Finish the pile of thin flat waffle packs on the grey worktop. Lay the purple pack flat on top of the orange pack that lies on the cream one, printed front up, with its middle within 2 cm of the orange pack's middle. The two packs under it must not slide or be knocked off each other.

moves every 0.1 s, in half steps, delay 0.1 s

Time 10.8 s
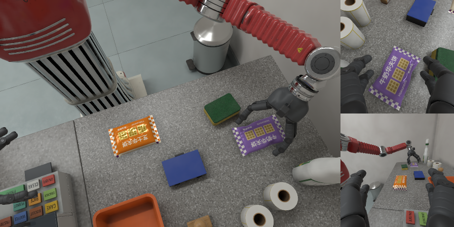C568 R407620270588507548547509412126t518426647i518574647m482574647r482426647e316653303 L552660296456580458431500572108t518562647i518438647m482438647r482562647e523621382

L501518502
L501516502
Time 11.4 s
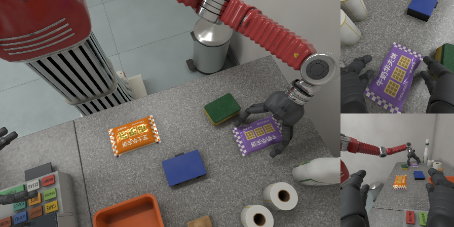C568 R407620270588507548547509412126t518426647i518574647m482574647r482426647e316653303 L552664297456580458431500572108t518562647i518438647m482438647r482562647e523623382

hold
hold
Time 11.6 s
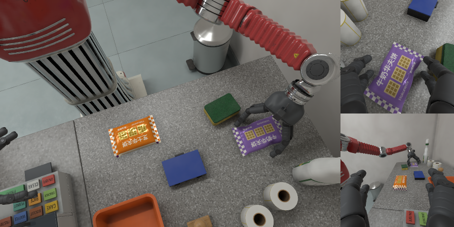C568 R407620270588507548547509412126t518426647i518574647m482574647r482426647e316653303 L552664296456580458431500572108t518562647i518438647m482438647r482562647e522623382

Lt500498500i500501500m500501500r500499500
Lt500494500i500505500m500504500r500496500
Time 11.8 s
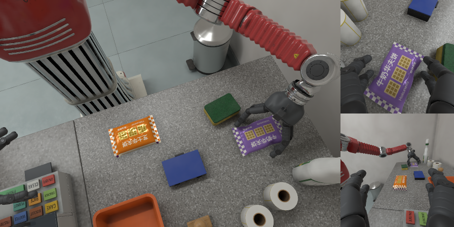C568 R407620270588507548547509412126t518426647i518574647m482574647r482426647e316653303 L552664296456580458431500572108t518562647i518438647m482438647r482562647e522623382

Lt500491500i500508500m500507500r500492500
Lt500490500i500510500m500510500r500490500
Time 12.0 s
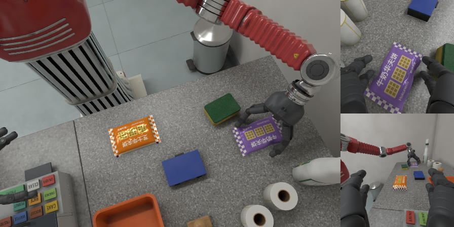C568 R407620270588507548547509412126t518426647i518574647m482574647r482426647e316653303 L552664296456580458431500572098t518557647i518443647m482442647r482558647e522623382

Lt500492500i500511500m500511500r500489500
Li500511500m500511500r500489500
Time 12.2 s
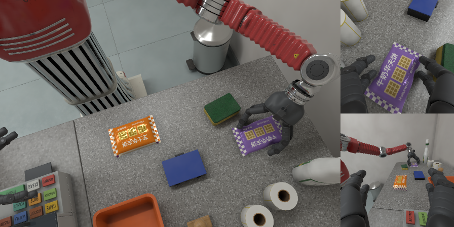C568 R407620270588507548547509412126t518426647i518574647m482574647r482426647e316653303 L552664296456580458431500572086t518551647i518449647m482448647r482551647e522623382

Lt500496500i500512500m500511500r500489500
Lt500495500i500510500m500511500r500489500
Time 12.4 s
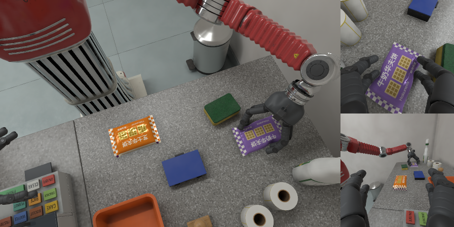C568 R407620270588507548547509412126t518426647i518574647m482574647r482426647e316653303 L552664296456580458431500572077t518548647i518456647m482454647r482545647e522623382

Lt500493500i500505500m500504500r500495500
Lt500492500i500503500m500505500r500495500
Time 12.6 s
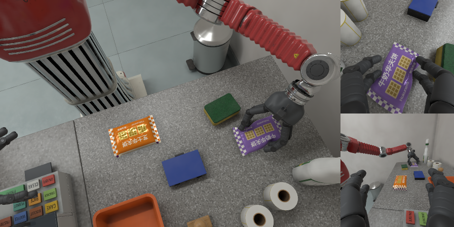C568 R407620270588507548547509412126t518426647i518574647m482574647r482426647e316653303 L552664296456580458431500572068t518544647i518461647m482458647r482542647e522623382

Lt500503500i500502500m500502500r500498500
Lt500499500i500511499m500511499r500489499
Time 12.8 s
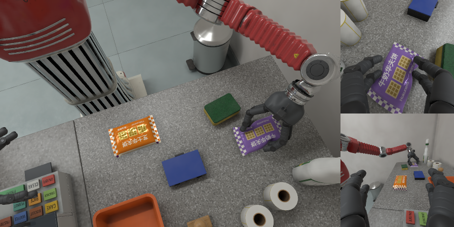C568 R407620270588507548547509412126t518426647i518574647m482574647r482426647e316653303 L552664296456580458431500572064t518542647i518462647m482458647r482541647e522623382

Lt500494499i500516498m500517498r500483498
Lt500490498i500516497m500518497r500482497
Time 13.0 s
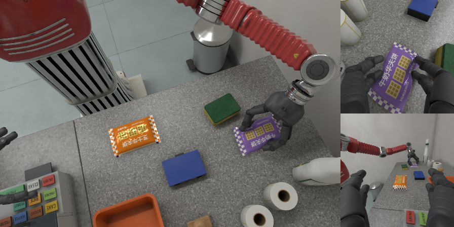C568 R407620270588507548547509412126t518426647i518574647m482574647r482426647e316653303 L552664296456580458430500572055t518541647i518470646m482464647r482535647e522623382

L499494502t500490498i500513497m500516497r500484497
L499482502t500501501i500487502m500493501r500507501
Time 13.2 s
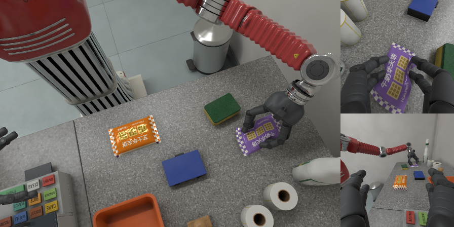C568 R407620270588507548547509412126t518426647i518574647m482574647r482426647e316653303 L552664296456580458431500572039t518534645i518479644m482472645r482528645e523623382

L499464502t500504501m500488501r500512501
L494448502t500504501i500485502m500487501r500513501
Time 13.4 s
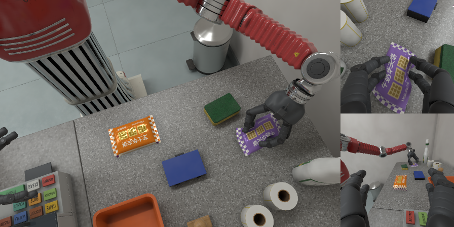C568 R408620270588507548547509412126t518426647i518574647m482574647r482426647e316653303 L552661296456580458430500572052t518536647i518468646m482465647r482535647e523622382

L488440502m500494500r500506500
L486444502m500500501r500499500
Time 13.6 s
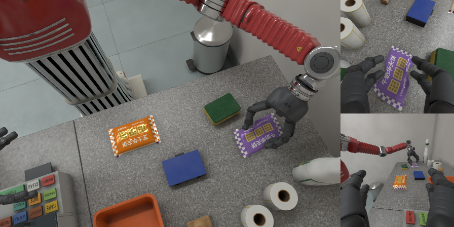C568 R407620270588507548547509412126t518426647i518574647m482574647r482426647e316653303 L551655296457580458430500572058t518537647i518463647m482460647r482540647e524620383

L486454502m500502500
L490472501m500503500
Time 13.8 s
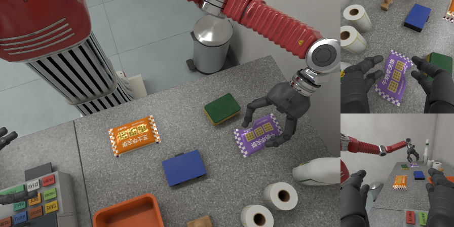C568 R407620270588507548547509412126t518426647i518574647m482574647r482426647e316653303 L549650297457580458430500572059t518537647i518463647m482461647r482539647e525619384

hold
hold
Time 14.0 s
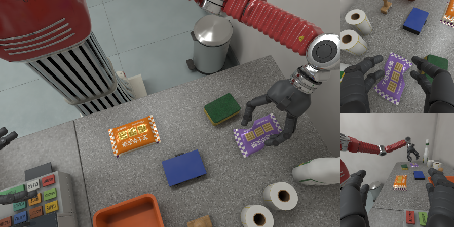C568 R407620270588507548547509412126t518426647i518574647m482574647r482426647e316653303 L549649296456580458430500572059t518537647i518462647m482462647r482538647e525619384

hold
L502504501497498503500t500504500i500496500m500497500r500503500e496510499
L507510502492494507500t500507500i500493500m500493500r500507500
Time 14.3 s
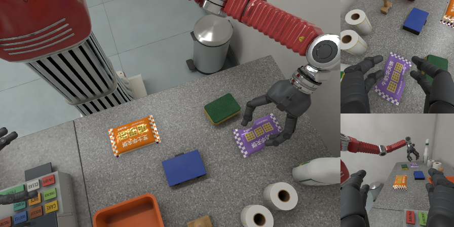C568 R407620270588507548547509412126t518426647i518574647m482574647r482426647e316653303 L549649296456579458430500572059t518538647i518462647m482462647r482538647e524619384

L509518503488490510500t500510500i500490500m500490500r500510500
L512522505489490512500t500510500i500490500m500489500r500511500
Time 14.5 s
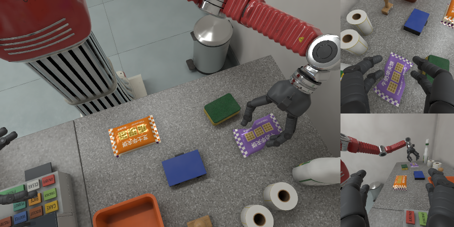C568 R407620270588507548547509412126t518426647i518574647m482574647r482426647e316653303 L550651296455577454428500570069t518543647i518458647m482458647r482542647e524621386

L510526505489490512500r500507500
L509526503488490510500i500496500
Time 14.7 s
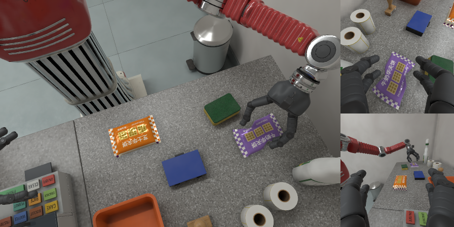C568 R407620270588507548547509412126t518426647i518574647m482574647r482426647e316653303 L551654297454573449426500567082t518549647i518452647m482451647r482549647e523623387

L507526502490494507500
L504524501494496506500
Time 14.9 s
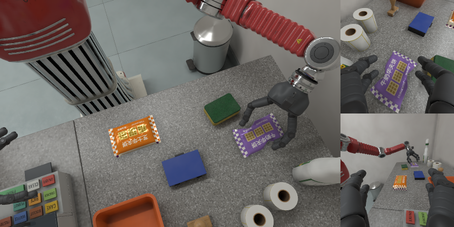C568 R407620270588507548547509412126t518426647i518574647m482574647r482426647e316653303 L552657297453569445424500565085t518551647i518450647m482449647r482550647e523625388

L502522501
L501520502
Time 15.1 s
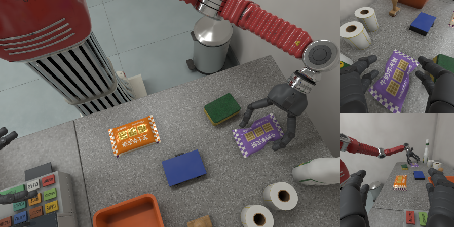C568 R407620270588507548547509412126t518426647i518574647m482574647r482426647e316653303 L552659297452567443423500564086t518551647i518449647m482449647r482550647e522626388

L499518502
L498514501
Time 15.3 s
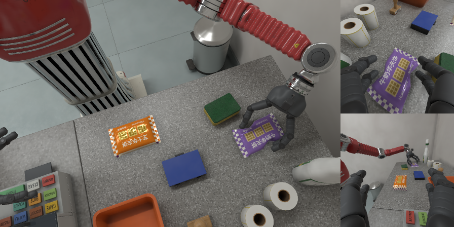C568 R407620270588507548547509412126t518426647i518574647m482574647r482426647e316653303 L552662297452567443423500564086t518551647i518449647m482449647r482550647e522627388

L498510501
L501506502
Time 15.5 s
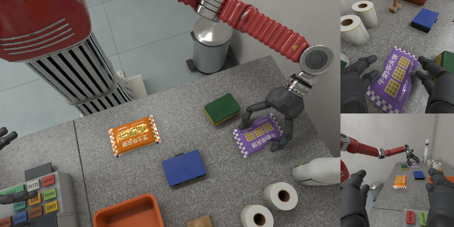C568 R407620270588507548547509412126t518426647i518574647m482574647r482426647e316653303 L552663296452567443423500564086t518551647i518449647m482449647r482550647e522627388

L501502502
hold
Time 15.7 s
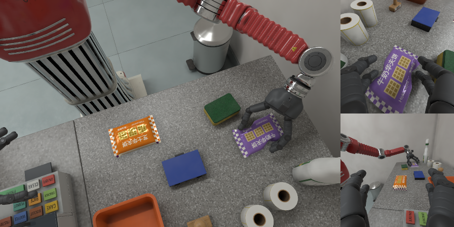C568 R407620270588507548547509412126t518426647i518574647m482574647r482426647e316653303 L552664297452567443423500564086t518551647i518449647m482449647r482551647e522627388

hold
Lt500494500i500503500m500503500r500497500
Lt500491500i500507500m500506500r500494500
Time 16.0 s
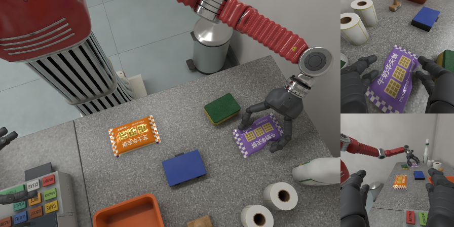C568 R407620270588507548547509412126t518426647i518574647m482574647r482426647e316653303 L552664297452567443423500564084t518550647i518450647m482449647r482550647e522627387

Lt500488500i500510500m500510500r500490500
Li500511500m500512500r500488500
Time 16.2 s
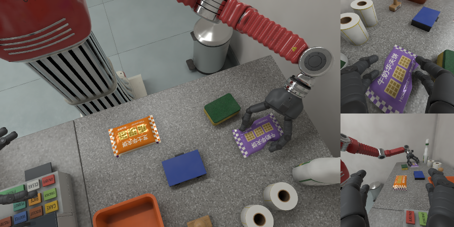C568 R407620270588507548547509412126t518426647i518574647m482574647r482426647e316653303 L552664297452567443423500564071t518542647i518455647m482453647r482546647e522627387

Li500511500m500512500r500488500
Lt500496500i500505500m500510500r500490500
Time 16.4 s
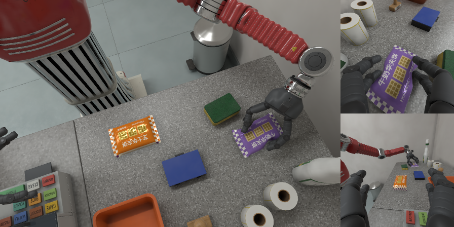C568 R407620270588507548547509412126t518426647i518574647m482574647r482426647e316653303 L552664297452567443423500564060t518538647i518462647m482460647r482540647e522627387

Lt500496500i500505500m500505500r500495500
Lt500496500m500505500r500495500
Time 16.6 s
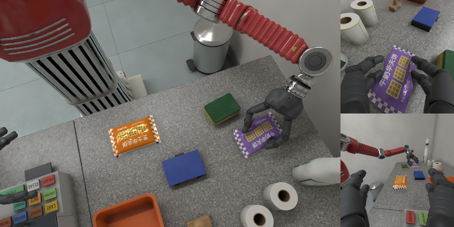C568 R407620270588507548547509412126t518426647i518574647m482574647r482426647e316653303 L552664297452567443423500564055t518536647i518464647m482462647r482538647e522627387

Li500505499m500505499r500495499
Lt500494499i500510498m500511498r500488498
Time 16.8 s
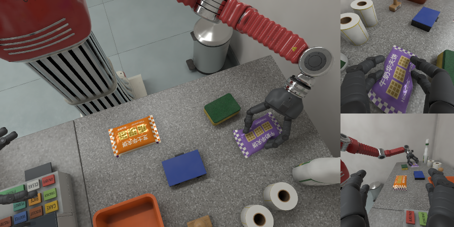C568 R407620270588507548547509412126t518426647i518574647m482574647r482426647e316653303 L552664297452567443423500564051t518534647i518467647m482463647r482537647e522627387

Lt500490498i500515497m500516497r500483497
Lt500501500i500497500m500502500r500498500
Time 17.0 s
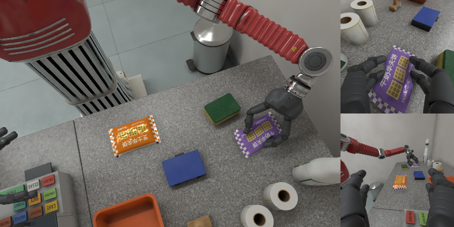C568 R407620270588507548547509412126t518426647i518574647m482574647r482426647e316653303 L552664297452567443423500564038t518528646i518475645m482469646r482531646e522627387

Li500492502m500498501
Li500491502m500496502
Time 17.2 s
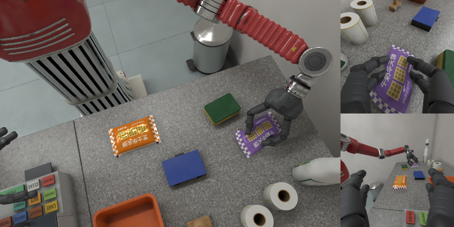C568 R407620270588507548547509412126t518426647i518574647m482574647r482426647e316653303 L552664297452567443423500564045t518531646i518471646m482468646r482532646e522627387

Lm500497501r500502501
hold
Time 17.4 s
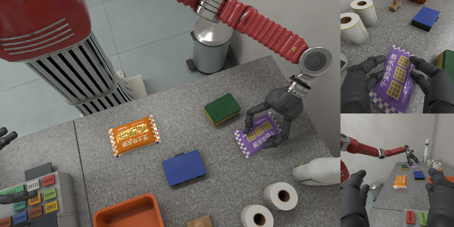C568 R407620270588507548547509412126t518426647i518574647m482574647r482426647e316653303 L552664297452567443423500564050t518533647i518468647m482467647r482534647e522627388

hold
L498492501
L498484501r500499500
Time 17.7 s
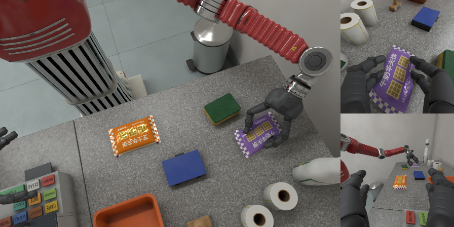C568 R407620270588507548547509412126t518426647i518574647m482574647r482426647e316653303 L552664297452567443423500564050t518533647i518468647m482466647r482534647e522627388

L498470501
L496460501m500501500
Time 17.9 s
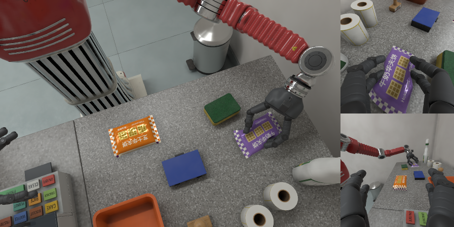C568 R408620270588507548547509412126t518426647i518574647m482574647r482426647e316653303 L552663297452567443423499564050t518533647i518468647m482465647r482534647e522627388

L492452502r500498500
L490450503m500502500
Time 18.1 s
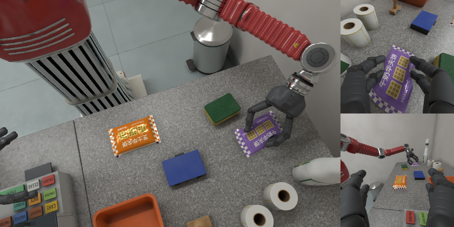C568 R407620270588507548547509412126t518426647i518574647m482574647r482426647e316653303 L552658297453567443423500564050t518533647i518468647m482465647r482534647e523625389

L488452502
L486458502r500498499
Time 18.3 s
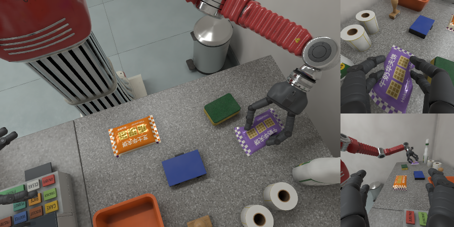C568 R407620270588507548547509412126t518426647i518574647m482574647r482426647e316653303 L551653297453567443423500564050t518533647i518468647m482466647r482534647e523624390

L490476501m500502499
hold
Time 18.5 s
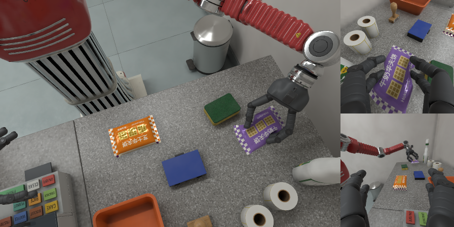C568 R407620270588507548547509412126t518426647i518574647m482574647r482426647e316653303 L549650297453567443423500564050t518533647i518468647m482466647r482533647e524624391

Lm500502499
L501496502
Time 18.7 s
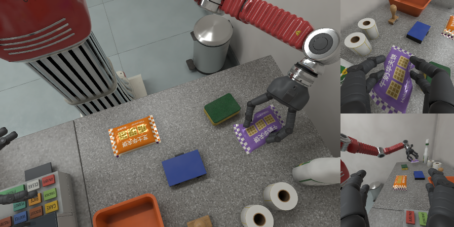C568 R407620270588507548547509412126t518426647i518574647m482574647r482426647e316653303 L549649297453567443423500564050t518533647i518468647m482467646r482533646e524624391

Lm500502500
hold
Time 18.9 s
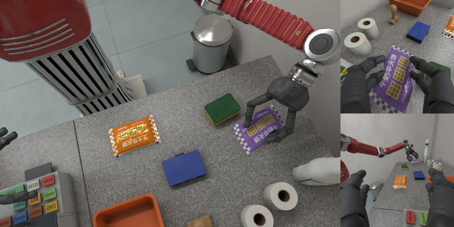C568 R407620270588507548547509412126t518426647i518574647m482574647r482426647e316653303 L549649297452567443423500564050t518533647i518468647m482467646r482533646e524623391

hold
hold
L501496502
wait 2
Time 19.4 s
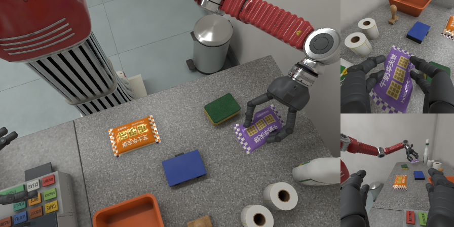C568 R407620270588507548547509412126t518426647i518574647m482574647r482426647e316653303 L549649297452567443423500564050t518533647i518468647m482467646r482533646e524623391

hold
L475484501500502500500e495510512
L448472501r500498500
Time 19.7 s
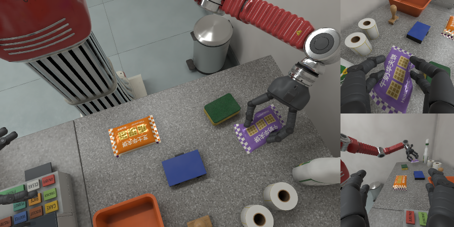C568 R407620270588507548547509412126t518426647i518574647m482574647r482426647e316653303 L549649297452567443423500564050t518533647i518467647m482467646r482533646e524624392

L423466502501506498500
L409466503501508498500
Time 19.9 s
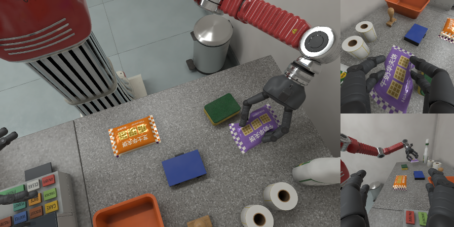C568 R407620270588507548547509412126t518426647i518574647m482574647r482426647e316653303 L542646297452567444424500565050t518533647i518467647m482467646r482533646e524625395

L396470502502510499500
L392476501502510499500
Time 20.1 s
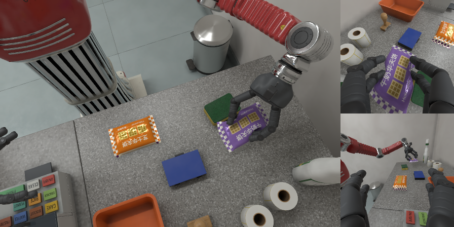C568 R407620270588507548547509412126t518426647i518574647m482574647r482426647e316653303 L532643297451568446426500567050t518533647i518467647m482467646r482533647e523626398

L388482503502512499500e493516512
L386488503502512499500e490520503
